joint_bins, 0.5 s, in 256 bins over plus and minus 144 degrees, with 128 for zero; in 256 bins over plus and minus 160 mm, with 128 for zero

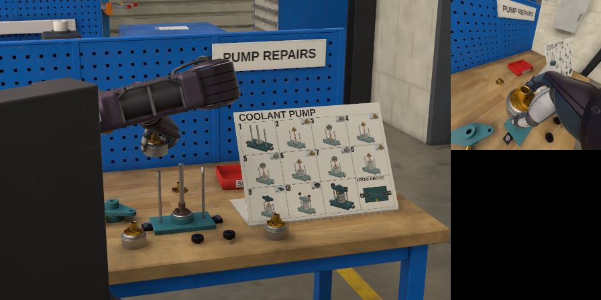R joints 70 129 -86 130 43 -62 130, 244 -557 222, 49 -7 -87, -15 -99 0, 53, tips 12 6 105, 20 71 106, 5 71 105, -8 35 47, -18 35 43. Torso joints 674. Base. Camera -1010 488 712, 67 -68 -30, -72 -70 0

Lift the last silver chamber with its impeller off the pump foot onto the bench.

128 128 129 129 128 127 129 120 128 128 128 128 128 128 128 128 128 128 128 128 128 128 128 128 140 147 128
